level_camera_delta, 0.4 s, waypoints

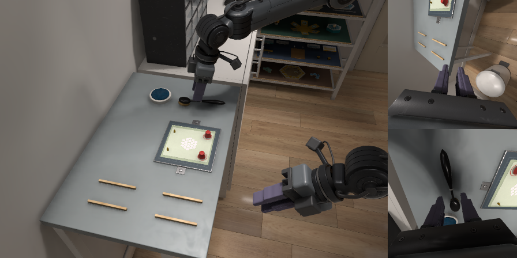R 9 590 722, -19 98 -1, 2 0 -100, 38. L 143 551 315, -71 69 13, 68 72 -13, 20. Base. Camera 641, 0 72 69, 100 0 0

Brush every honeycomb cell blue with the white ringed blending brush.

R499531500501498500490 L500500500500500500500 B500500500
